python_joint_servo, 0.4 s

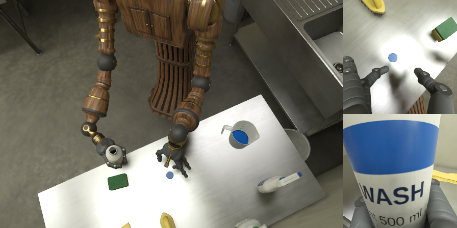R joints 39 -7 41 81 -59 -15, 743 53 1018, 41 90 -14, 91 -39 14, 16, tips 0 -21 142, 23 13 145, 0 12 145, -23 11 144. L joints 26 7 93 12 -94 88, 665 262 1019, 42 -9 -90, -8 -99 6, 56, tips 0 42 145, 23 -100 132, 0 -32 146, -23 -99 132. Torso joints 885. Camera 820 395 2191, -31 -17 -94, -36 93 -5
right.servo_j([0.682, -0.125, 0.711, 1.413, -1.037, -0.262])
right.gripper.move(0.016)
right.move_thumb(0.000, -0.021, 0.142)
right.move_index(0.023, 0.013, 0.145)
right.move_middle(0.000, 0.012, 0.145)
right.move_ring(-0.023, 0.011, 0.144)
left.servo_j([0.452, 0.124, 1.627, 0.214, -1.644, 1.535])
left.gripper.move(0.056)
left.move_thumb(0.000, 0.042, 0.145)
left.move_index(0.023, -0.100, 0.132)
left.move_middle(0.000, -0.032, 0.146)
left.move_ring(-0.023, -0.099, 0.132)
torso.move(0.885)

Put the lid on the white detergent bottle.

right.servo_j([0.708, -0.101, 0.710, 1.360, -0.915, -0.265])
right.gripper.move(0.000)
right.move_thumb(0.000, -0.003, 0.136)
right.move_index(0.023, 0.005, 0.142)
right.move_middle(0.000, 0.004, 0.142)
right.move_ring(-0.023, 0.005, 0.142)
left.servo_j([0.499, 0.087, 1.489, 0.066, -1.638, 1.622])
left.gripper.move(0.058)
left.move_thumb(0.000, 0.039, 0.145)
left.move_index(0.023, -0.104, 0.128)
left.move_middle(0.000, -0.037, 0.146)
left.move_ring(-0.023, -0.103, 0.128)
